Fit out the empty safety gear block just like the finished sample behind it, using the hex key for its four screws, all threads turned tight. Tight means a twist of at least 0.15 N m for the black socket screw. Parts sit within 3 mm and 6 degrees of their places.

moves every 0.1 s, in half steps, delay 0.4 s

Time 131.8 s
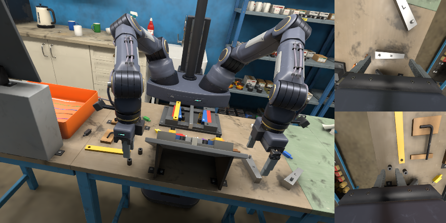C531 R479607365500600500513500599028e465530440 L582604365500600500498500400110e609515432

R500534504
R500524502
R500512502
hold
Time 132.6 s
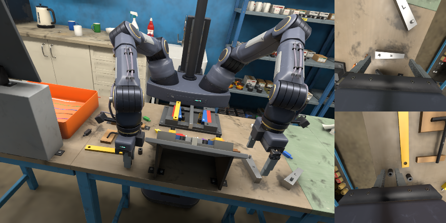C531 R480618364500600500513500599028e464535438 L582604365500600500498500400110e609515432

hold
hold
hold
hold
hold
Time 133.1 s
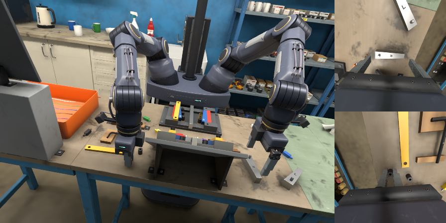C531 R480617364500600500513500599015e464535438 L582604365500600500498500400110e609515432

R500490502
R500478502
R500456502
R500440504
R502436514
R504444532
R508462564500502500500
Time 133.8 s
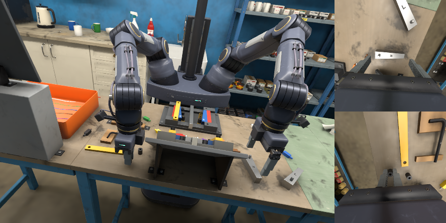C531 R480613364500600500513500599015e464533439 L582605365500600500498500400110e609515432

R513478592500504500500
R519490610
R529496614502504498500e472442558
R551500606502504498500
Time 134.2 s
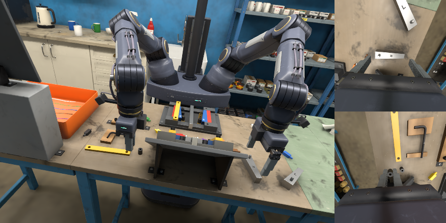C531 R481602371500600499514501599015e462522445 L582605365500600500498500400110e609515432

R573500592502504500500
R593498577502504500500
R604498571500504500500
R606498569500504500500
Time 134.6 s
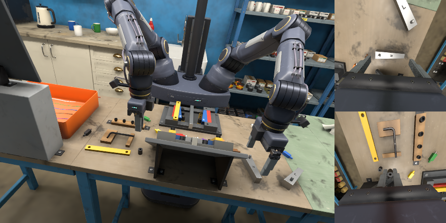C531 R486601391500600499517501599015e457511456 L582604365500600500498500400110e609515432

R606498569500504498500
R606498567502504498500
R606496569502504500500
R608498569500504500500
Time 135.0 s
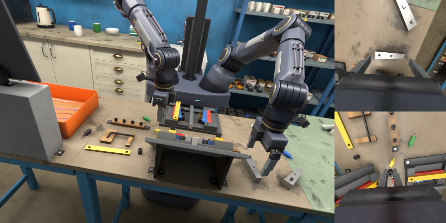C531 R506601407500600499519501598015e462502461 L582605365500600500498500400110e609515432

R602498565
R588502557500502498500
R568510546
R542518530500502500500
